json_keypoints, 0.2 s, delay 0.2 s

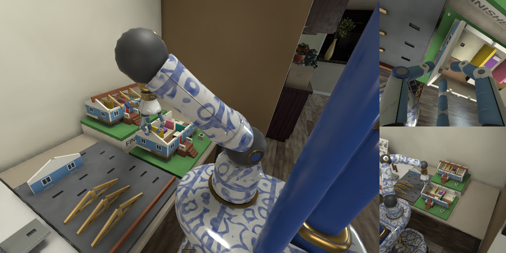R 459 -79 147, -3 0 -100, -4 -100 0, 35, tips 0 -26 147, 21 12 146, -22 13 146. Base. Camera 27 415 558, 38 -77 -51, -88 -48 7
{"arm": {"points": [462.5, -79.1, 266.9, 460.6, -51.5, 146.9, 458.3, -106.9, 147.0], "thumb": [0.0, -26.1, 146.5], "index": [21.5, 12.5, 145.8], "middle": [-22.5, 13.4, 146.0]}, "base": [0.0, 0.0, 0.000]}

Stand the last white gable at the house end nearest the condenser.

{"arm": {"points": [495.3, -33.2, 304.9, 487.7, -6.6, 185.1, 499.8, -58.7, 184.7], "thumb": [0.0, -24.8, 146.0], "index": [21.2, 12.0, 145.8], "middle": [-22.2, 12.6, 147.0]}}
